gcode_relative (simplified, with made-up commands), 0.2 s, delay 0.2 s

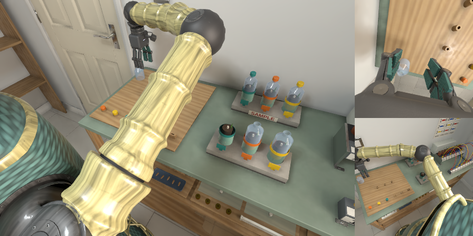R 743 266 139, 0 -1 -100, -99 -14 0, 65. Camera 120 -429 627, 56 45 -70, 59 -81 -5

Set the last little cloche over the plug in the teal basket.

G91 G1 X4.1 Y19.6 Z-9.5
